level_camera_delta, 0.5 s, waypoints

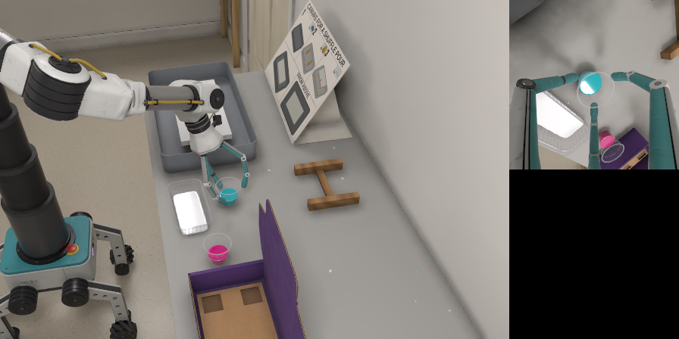R -71 998 1015, 31 94 -11, 60 -29 -75, 67, tips 0 -39 199, 35 21 199, -35 20 199. Base. Camera 1044, 0 67 74, 100 0 0

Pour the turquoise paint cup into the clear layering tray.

R500500500500500500484t500507500i494496500m506496500
